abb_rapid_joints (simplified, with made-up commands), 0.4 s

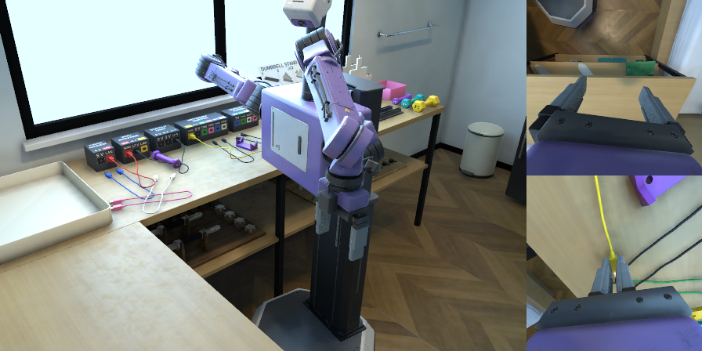R joints 128 63 -104 123 105 -75 17, -154 -494 33, 0 5 -100, -4 -100 -5, 13. L joints 159 -15 -59 114 51 -82 -43, 329 486 278, 0 0 -100, 0 100 0, 94. Torso joints 682. Base. Camera 847 1066 801, -46 -77 -45, -86 51 0
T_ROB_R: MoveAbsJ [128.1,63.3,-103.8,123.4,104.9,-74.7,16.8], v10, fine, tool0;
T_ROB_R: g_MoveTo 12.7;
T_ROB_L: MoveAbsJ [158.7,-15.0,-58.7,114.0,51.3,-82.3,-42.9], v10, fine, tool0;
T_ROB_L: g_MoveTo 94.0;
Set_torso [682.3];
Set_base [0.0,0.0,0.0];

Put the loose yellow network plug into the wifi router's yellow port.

T_ROB_R: MoveAbsJ [122.7,63.0,-101.5,118.6,85.7,-79.1,25.2], v100, fine, tool0;
T_ROB_R: g_MoveTo 0.0;
Set_base [-0.1,0.0,0.0];
